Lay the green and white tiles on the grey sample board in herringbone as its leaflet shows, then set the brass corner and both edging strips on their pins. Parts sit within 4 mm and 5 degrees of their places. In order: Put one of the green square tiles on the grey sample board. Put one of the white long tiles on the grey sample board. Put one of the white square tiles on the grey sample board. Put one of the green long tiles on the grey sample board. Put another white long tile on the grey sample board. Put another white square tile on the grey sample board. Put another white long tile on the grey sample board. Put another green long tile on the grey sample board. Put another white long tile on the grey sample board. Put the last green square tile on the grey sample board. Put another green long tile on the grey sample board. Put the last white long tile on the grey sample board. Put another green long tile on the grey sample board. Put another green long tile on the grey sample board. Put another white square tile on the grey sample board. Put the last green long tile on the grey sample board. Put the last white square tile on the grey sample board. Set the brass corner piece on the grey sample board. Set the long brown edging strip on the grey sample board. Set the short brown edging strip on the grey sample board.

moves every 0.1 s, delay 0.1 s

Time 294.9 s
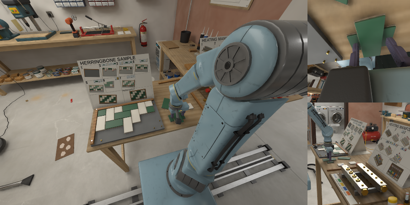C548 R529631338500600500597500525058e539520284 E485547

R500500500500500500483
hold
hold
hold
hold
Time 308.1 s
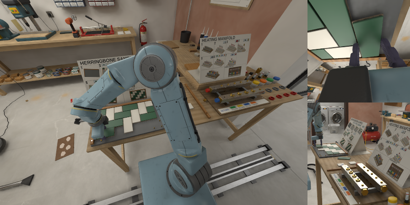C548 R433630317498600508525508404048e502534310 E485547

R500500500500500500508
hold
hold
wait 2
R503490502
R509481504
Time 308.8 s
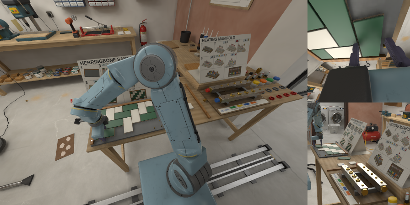C548 R433630317498600508525508404056e502534310 E485547

R523476509
R537477515500500499503
R550483520499500499500
R556491523e539485479
R558497524e535487479
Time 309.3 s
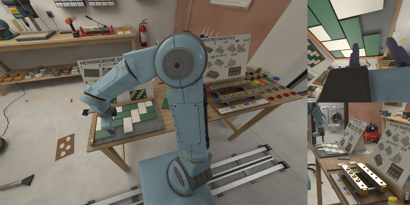C548 R448619323499600507525508404059e517526302 E485547

R558500524499501499500e528490477
R558501524498501499500e521492476
R558501524e517494478
R559501524499500500500
R559502524498500499500
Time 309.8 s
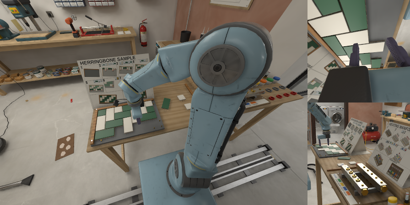C548 R480618336499600506525506403059e532521289 E485547

R558502524
R559501524499500499500
R558501523499500499500
R557501524498501499500
R558501525
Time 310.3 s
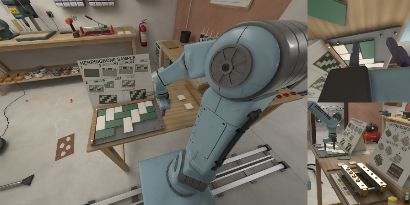C548 R512619349499600503525503403059e537520286 E485547

R558502525499500500500
R559504525499500500500
R557506524499500499500e527507521
R553509522
R545513519
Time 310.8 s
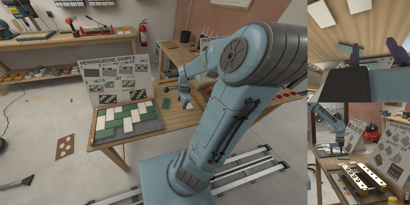C548 R544621362499600501525501403059e548522295 E485547

R529516513
R515515507
R506509503
hold
hold
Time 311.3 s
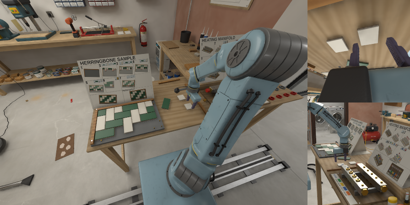C548 R558628368500600501525501403059e557526303 E485547

hold
R499506500499500500500
R499512500
R500513501
R500510500
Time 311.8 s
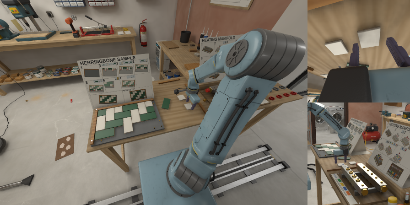C548 R558631368500600500525500403059e558527305 E485547

R499507500
R499505500
hold
R501501500
R501500500500501499482
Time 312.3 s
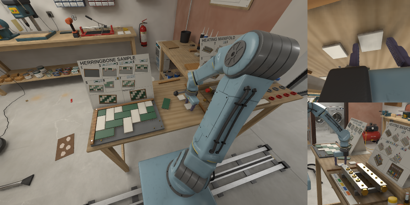C548 R558634368500600500525500403059e558528307 E485547

hold
R499500500500500500500
hold
R500500500
hold
R500500500500500500490
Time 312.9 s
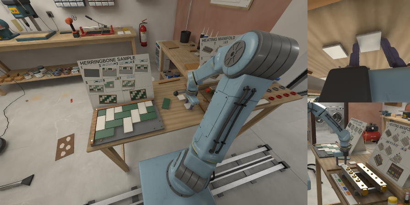C548 R558634368500600500524500403048e558528307 E485547

hold
hold
hold
hold
R497491499
R492481497
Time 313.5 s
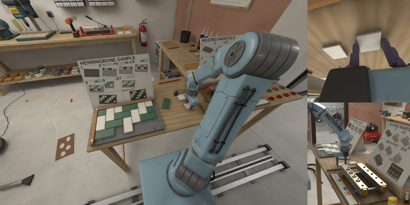C548 R558634368500600500524500403048e558528307 E485547

R479475490
R466475484
R454480479501500500500
R447486477501500501500
R444492476
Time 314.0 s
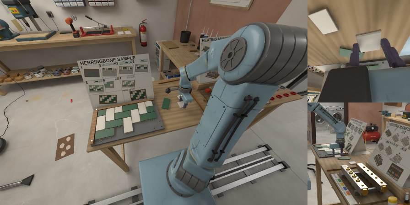C548 R540622361501600501524501403048e548523296 E485547

R445496475501500501500
R444497475502500501500
R444497475
R444498476501499501500
R444499476502499501500
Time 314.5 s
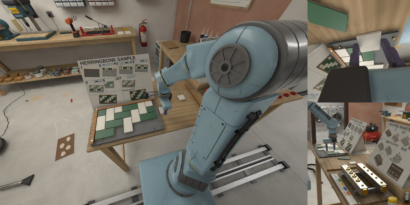C548 R510619347500600503524503403048e536520285 E485547

R443498475502500501500
R443497475501500501500
R443498475501500501500e494503513
R444499476e493504520
R443501476501500501500e487506526
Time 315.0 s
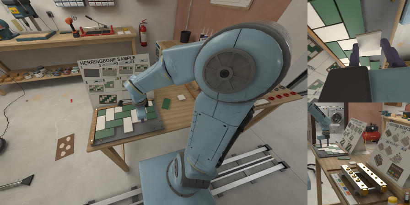C548 R479618333499600506524506403048e531520286 E485547

R443505476502499501500e480508529
R450511479e476510530
R459516482e474512527
R473518489500500501500e479511521
R487516495
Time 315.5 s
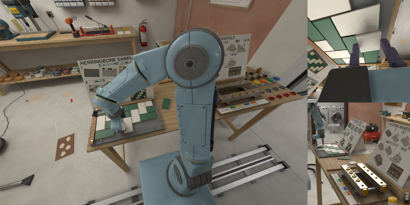C548 R453623322499600508525508403048e521525301 E485547

R496510499
hold
hold
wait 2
R500500500500500499500
R500501500
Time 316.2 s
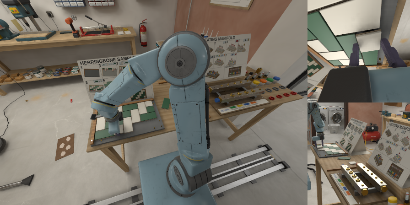C548 R451627321498600508525508403048e517527304 E485547

R500503500
R501505500
R500505500
R499504501
R499503501
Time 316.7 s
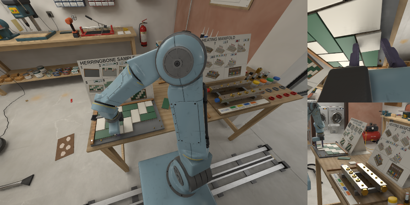C548 R451629321499600508524508403048e516528305 E485547

R499502501
hold
hold
R500500500500501500510
R500500500500501500508
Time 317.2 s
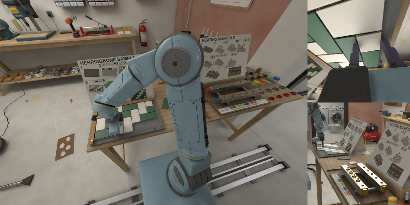C548 R451629321499600508525508403048e515528306 E485547

hold
hold
hold
hold
R503491502
R508481506500499500500
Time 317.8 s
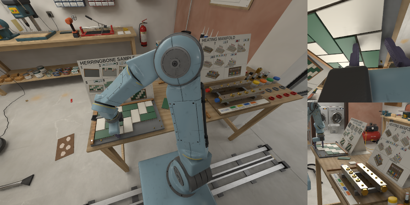C548 R451629321499600508524508403056e515528306 E485547

R520476515500495500500
R532478525499489500503
R541485531498484499500e530492490
R545492534498480499500e528495495
R546497536498476499500e525498500
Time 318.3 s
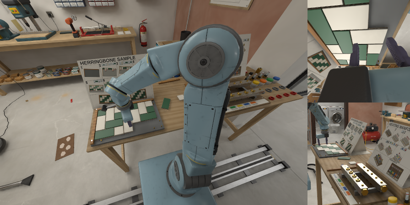C548 R466619333498600506542506409059e527523299 E485547

R546500535499473498500e524500505
R547503536498471498500
R550503537498470498500
R551504538498471498500
R550506538499472498500e531511521
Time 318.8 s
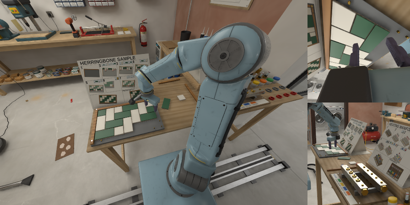C548 R493619353498600501582503442059e541524302 E485547

R547510537499476498500e531513523
R542513532500482498500e526513522
R530515523500489498500
R517516514500495499500
R507513507500498499500
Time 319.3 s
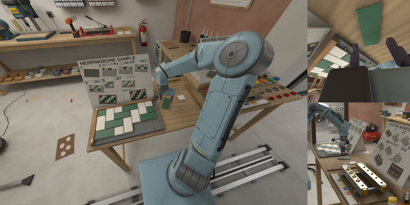C548 R514625369500600500596500473059e555530313 E485547

hold
R500501500
hold
hold
R500504500
R500509500
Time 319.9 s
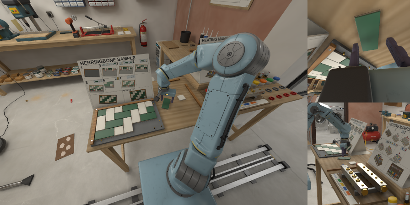C548 R515628370500600500596500474059e557532316 E485547

R500512501
R500511501
R500509500
R500506500
R500503500
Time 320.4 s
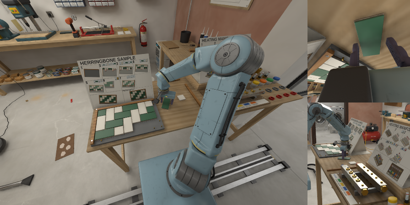C548 R515633370500600500596500474059e557534319 E485547

hold
hold
R500500500500500500482
hold
hold
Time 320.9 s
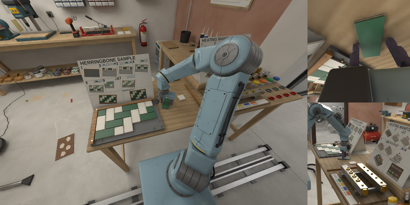C548 R515634370500600500596500474056e557534319 E485547

hold
hold
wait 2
R500500500500500500490
hold
hold
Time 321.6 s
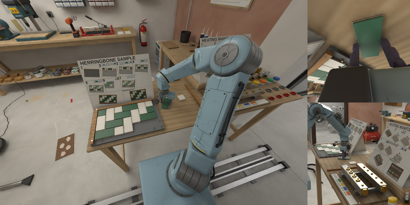C548 R515634370500600500596500474048e557534319 E485547

hold
hold
R498490498
R495479494500501500500
R487473483501507501500
R479473473501515501500e485482467
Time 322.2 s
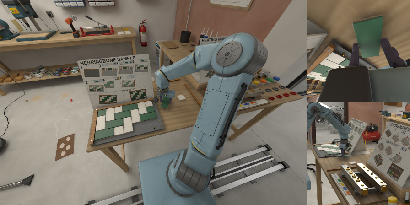C548 R513628368500600500596500472048e556532316 E485547

R472479465501524502500
R469486462501531503500
R468491461501533503500
R469495462501534502500
R469498462502534502500
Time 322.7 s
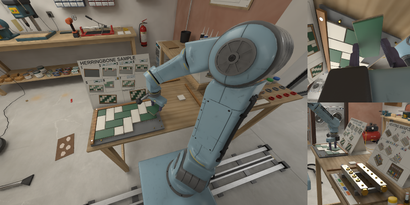C548 R498619349497600503570504428048e543522296 E485547

R468502461502533502500
R471508463502528502500
R476514470501521502500
R484517480501511501500
R492517490500504500500
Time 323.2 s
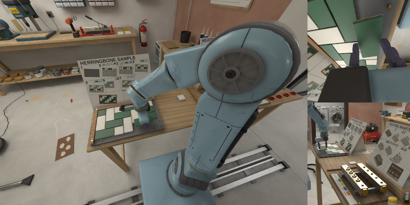C548 R483623330498600508526508404048e533520285 E485547

R497511496
hold
hold
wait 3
R500500501
R500500502500499500500
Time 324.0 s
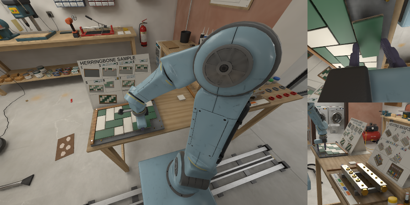C548 R482627329498600508524508403048e532521290 E485547

R500502502
R500505501
R500506500
R499504500
R498502501
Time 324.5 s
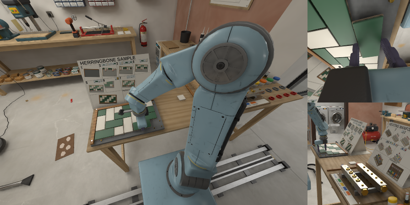C548 R482628329498600508525508404048e532521292 E485547

R498502501
hold
hold
R500500500500500500510
R500500500500500500507
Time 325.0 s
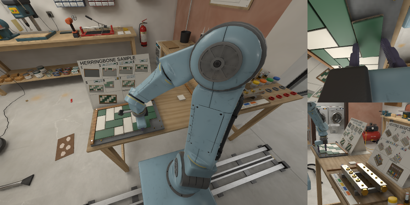C548 R481629330498600508525508404048e532522294 E485547

hold
hold
hold
hold
R502491502
R507481506
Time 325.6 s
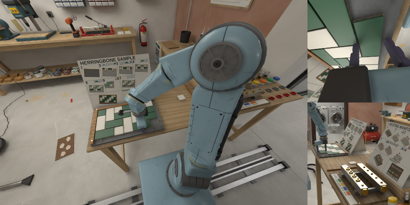C548 R481629330498600508525508404055e532522294 E485547

R518477515
R530478526499500500503
R540484535
R545491539498500499500e515501509
R546497540e521504522
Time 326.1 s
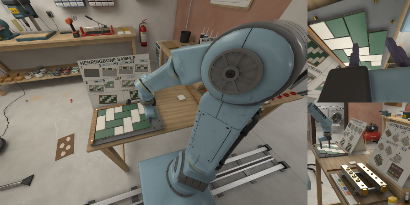C548 R493619340498600507525507403058e534520284 E485547

R547500541498500499500
R547502541
R546503541498500499500
R547502540498500499500
R546503540
